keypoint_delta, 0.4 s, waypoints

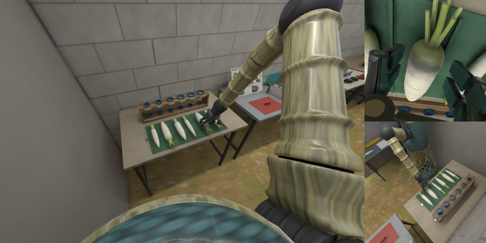R 186 666 685, -21 92 32, -93 -9 -35, 72. Camera 1516, 0 69 72, 100 0 0

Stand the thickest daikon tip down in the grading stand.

R493533510500500502500499504
